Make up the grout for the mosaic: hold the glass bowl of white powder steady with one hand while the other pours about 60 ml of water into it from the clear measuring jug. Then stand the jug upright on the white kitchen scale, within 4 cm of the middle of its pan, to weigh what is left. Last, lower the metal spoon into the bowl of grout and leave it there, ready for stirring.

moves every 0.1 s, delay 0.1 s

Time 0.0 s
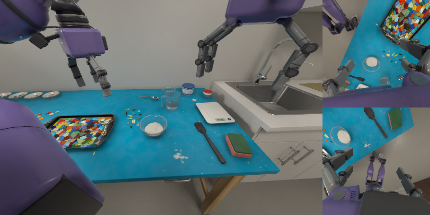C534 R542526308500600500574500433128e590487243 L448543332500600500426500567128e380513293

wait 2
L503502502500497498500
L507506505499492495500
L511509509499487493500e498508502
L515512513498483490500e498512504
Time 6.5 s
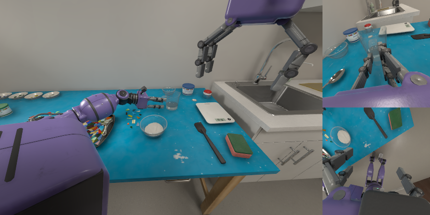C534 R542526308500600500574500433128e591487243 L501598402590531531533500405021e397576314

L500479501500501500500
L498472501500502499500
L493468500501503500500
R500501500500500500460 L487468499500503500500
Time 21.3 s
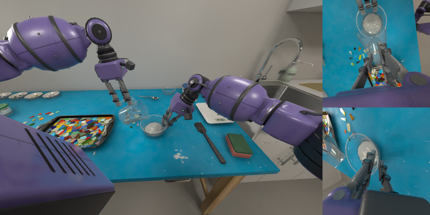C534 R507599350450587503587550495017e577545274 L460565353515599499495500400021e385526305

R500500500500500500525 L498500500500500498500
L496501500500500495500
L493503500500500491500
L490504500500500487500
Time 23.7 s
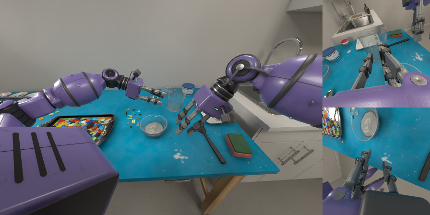C534 R524578323451587503587550495042e603533253 L502571371593537500500500400021e388557310

L550507517501498496500
R500500499 L549508518501498498500
L548508518500498499500
L547509519500498500500
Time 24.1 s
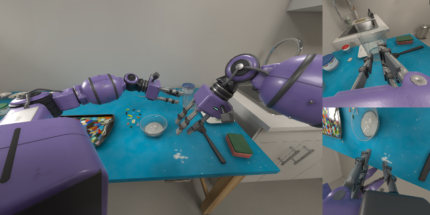C534 R524578323451587503587550496042e603533253 L524575379595532502502500400021e401556324

L547510519501498500500
L548510519
L549510518500498499500
L547511517
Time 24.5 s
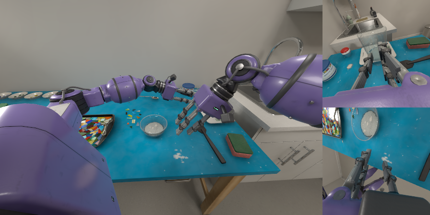C534 R524578323451587503587550495042e603533253 L545579388595532504504500400021e419560335

L540514515500498500500
L531516511
L519518507
L509519504501499499500
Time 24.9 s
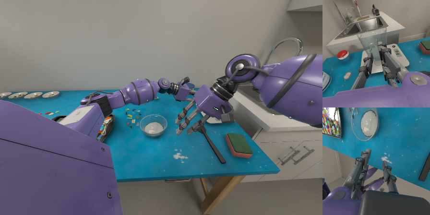C534 R524578323450587503587550495042e603533253 L563586394594532506506500400021e436567341

L503516502
L501511500
L500506500
L500503500
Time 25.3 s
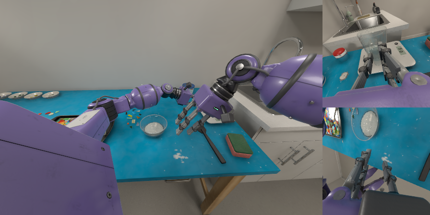C534 R524578323450587503587550496042e603533253 L566593395595532507507501400021e440572340

hold
hold
hold
hold
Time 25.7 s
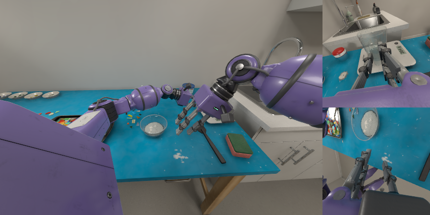C534 R524578323450587503587550496042e603533253 L566593395595531507507500400021e440573340

L500502500500500500525
hold
hold
hold
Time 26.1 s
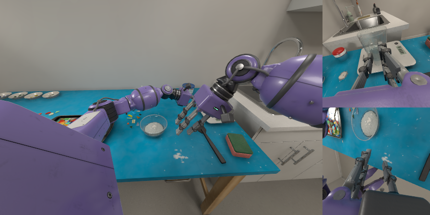C534 R524578323450587503587550496042e603533253 L566593395595531507507500400021e440574340

hold
hold
hold
hold
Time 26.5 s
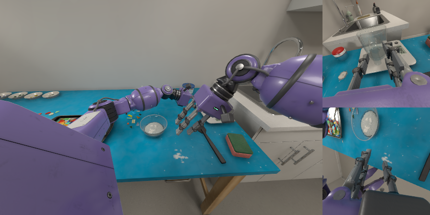C534 R524578323450587503587550496042e603533253 L566594395595531507507500400046e440574340

hold
hold
hold
L496499500
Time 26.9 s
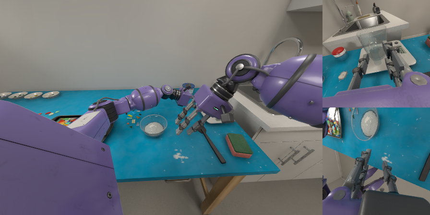C534 R524578323450587503587550496042e603533253 L566594395595531507507500400046e440574340

L492498499
L486497499
L480495499
L475488499
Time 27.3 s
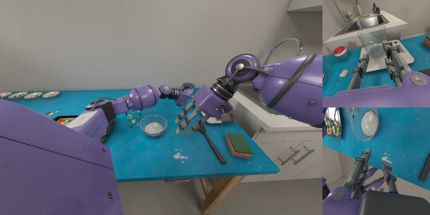C534 R524578323450587503587550496042e603533253 L562593395595531507507500400046e437573339

L470483499500500501500
L467481503499499502500e474477496
L466482509499497503504e476474496
L464486517498494504500e478471496
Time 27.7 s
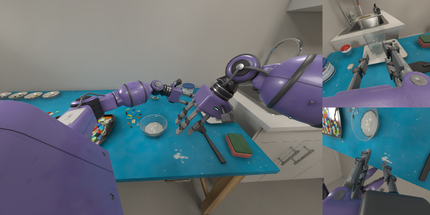C534 R524578323450587503587550496042e603533253 L550586395594533508508500400046e426566337

L463494523497492506500e482472496
L462500530497490508500
L462504534497489509500
L461506535496488509500
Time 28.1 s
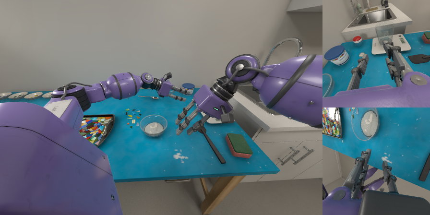C534 R524578323450587503587550496042e603533253 L533583405590541517520498402050e418554335

L461506535496488509500
L461506535497488509500
L461506535497488510500
L461506535496488510500
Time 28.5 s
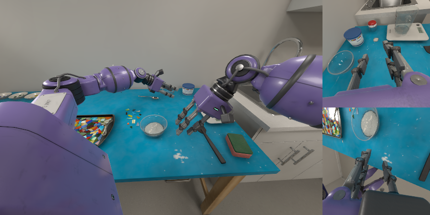C534 R524578323450587503587550496042e603533253 L516586420579554529537496407050e416547335

L461506535496488510500
L461507534497488509500
L462507533497488509500
L468510529497490508500
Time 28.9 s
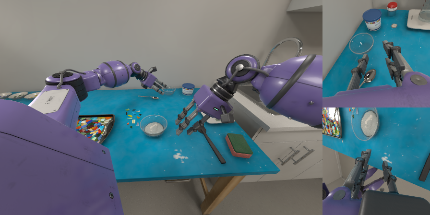C534 R524578323450587503587550496042e603533253 L499588435565566539553497415050e420544337

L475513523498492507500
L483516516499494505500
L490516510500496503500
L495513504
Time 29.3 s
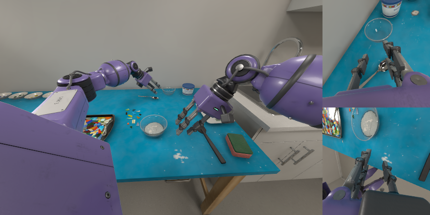C534 R524578323450587503587550496042e603533253 L487594445553573543563500423050e425547340

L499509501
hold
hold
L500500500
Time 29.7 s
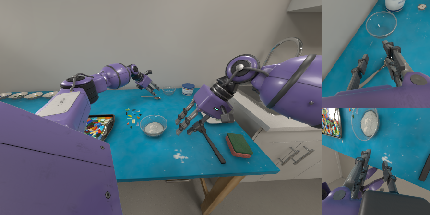C534 R524578323450587503587550496042e603533253 L486598447551574544565501424050e426549340

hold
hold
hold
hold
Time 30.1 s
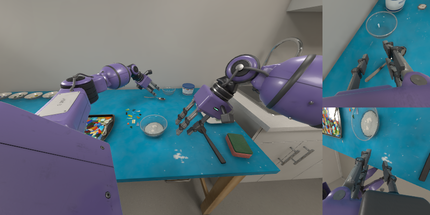C534 R524578323450587503587550496042e603533253 L486598447551574544565501424050e426549340

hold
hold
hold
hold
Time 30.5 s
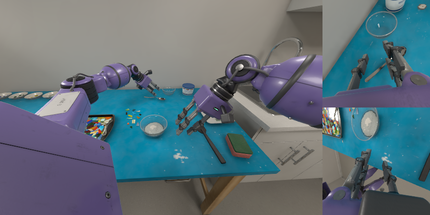C534 R524578323450587503587550496042e603533253 L486598447551574544565501424050e426549340

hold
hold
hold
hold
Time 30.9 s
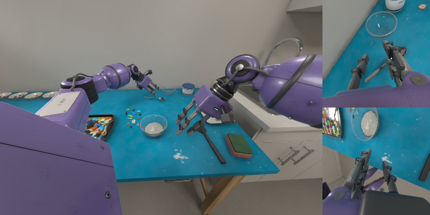C534 R524578323450587503587550496042e603533253 L486598447551574544565501424050e426549340

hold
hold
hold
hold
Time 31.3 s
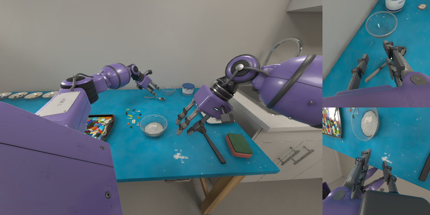C534 R524578323450587503587550496042e603533253 L486598447551574544565501424050e426549340

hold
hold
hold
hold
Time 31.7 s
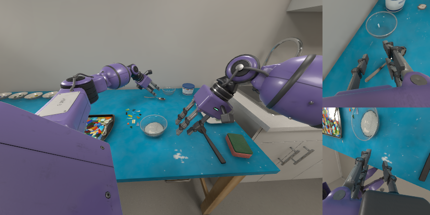C534 R524578323450587503587550496042e603533253 L486598447551574544565501424050e426549340

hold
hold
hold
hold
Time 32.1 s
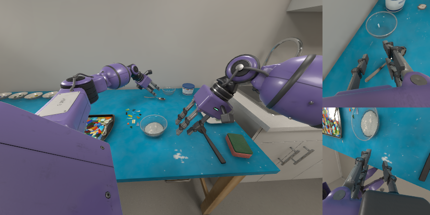C534 R524578323450587503587550496042e603533253 L486598447551574544565501424050e426549340

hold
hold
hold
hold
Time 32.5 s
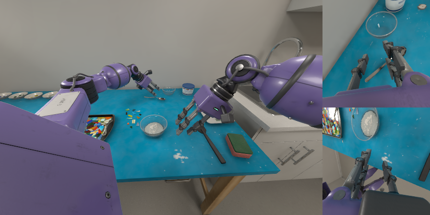C534 R524578323450587503587550496042e603533253 L486598447551574544565501424050e426549340

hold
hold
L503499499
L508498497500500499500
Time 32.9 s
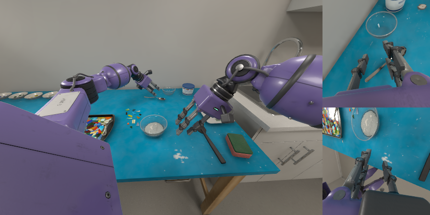C534 R524578323450587503587550496042e603533253 L486598447551574544565501424050e426549340

L513498496501501498500e499496500
L516499495502502498500
L518499494502502498500
L518501493501502498500
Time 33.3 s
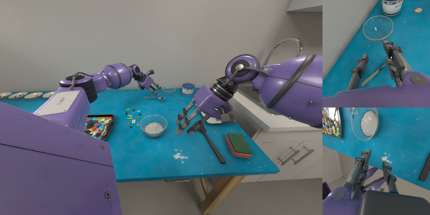C534 R524578323450587503587550496042e603533253 L491597445553572544564501423050e426548340

L514502495501502498500
L509503497
L504502499
hold
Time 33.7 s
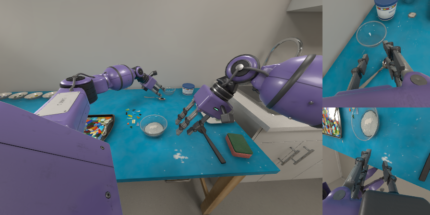C534 R524578323450587503587550496042e603533253 L497598443556570544562500421050e426549340

L500500500
hold
hold
hold
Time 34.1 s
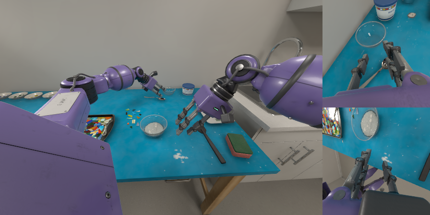C534 R524578323450587503587550496042e603533253 L497598443556570544562500421050e426549340

hold
hold
hold
hold
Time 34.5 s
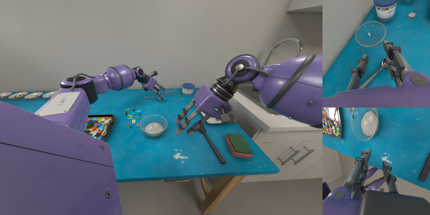C534 R524578323450587503587550496042e603533253 L497598443556570544562500421050e426549340

hold
hold
hold
hold
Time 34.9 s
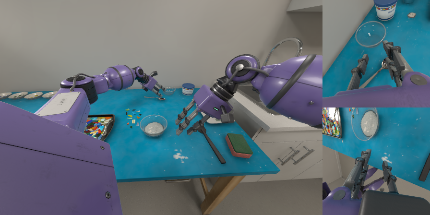C534 R524578323450587503587550496042e603533253 L497598443556570544562500421050e426549340

hold
hold
hold
hold
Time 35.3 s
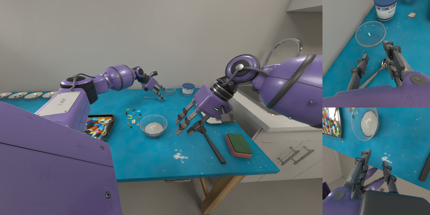C534 R524578323450587503587550496042e603533253 L497598443556570544562500421050e426549340

hold
hold
hold
hold
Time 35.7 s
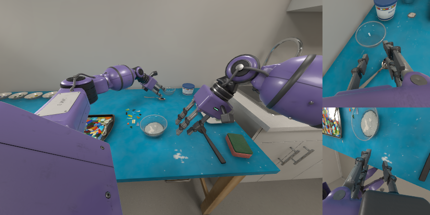C534 R524578323450587503587550496042e603533253 L497598443556570544562500421050e426549340

hold
hold
hold
hold
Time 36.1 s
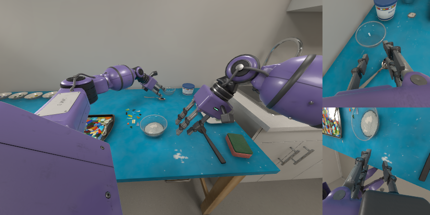C534 R524578323450587503587550496042e603533253 L497598443556570544562500421050e426549340

hold
hold
hold
hold
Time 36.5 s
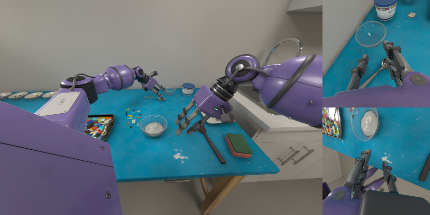C534 R524578323450587503587550496042e603533253 L497598443556570544562500421050e426549340

hold
hold
hold
hold
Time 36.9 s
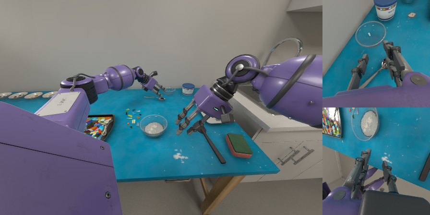C534 R524578323450587503587550496042e603533253 L497598443556570544562500421050e426549340

L500502500
L500504500
L500505500
L500505500
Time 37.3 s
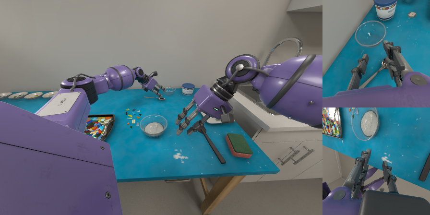C534 R524578323450587503587550496042e603533253 L497599443556570544562500421050e426549340

L500505500
L500505500
L500505500
L500505500
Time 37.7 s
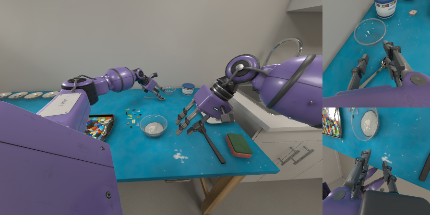C534 R524578323450587503587550496042e603533253 L497601443556570544562500421050e426550340

L500505500
L501506500
L500506500
L500508500
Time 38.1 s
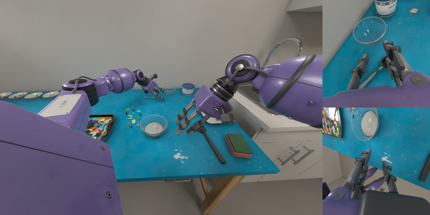C534 R524578323450587503587550496042e603533253 L497603443556570545562500421050e426551340

L500500500
hold
hold
hold
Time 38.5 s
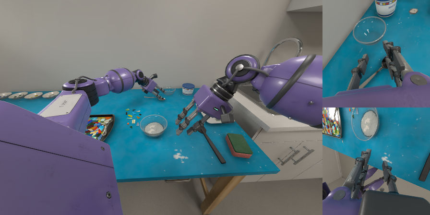C534 R524579323450587503587550495042e603533253 L497603443556570544562500421050e426551340

hold
hold
hold
L499500495
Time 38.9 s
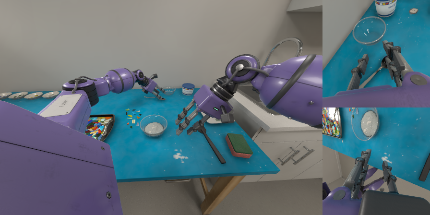C534 R524578323450587503587550496042e603533253 L497603443556570544562500421050e426551340

L497500488
L494501477
L492499469
L491499464
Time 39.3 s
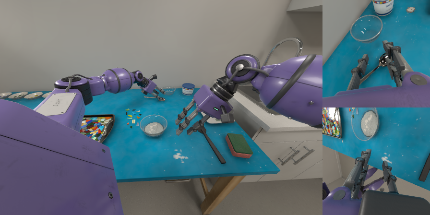C534 R524578323450587503587550496042e603533253 L496603437556570545562500421050e420547337

L491499462
L491500461
L491500462
L491500464
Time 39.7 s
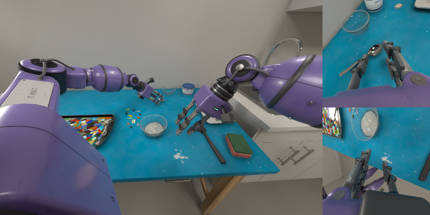C534 R524578323450587503587550496042e603533253 L492603421556570545562501422050e410531330

L492500468
L494500477
L496498487
L498493494500501500500
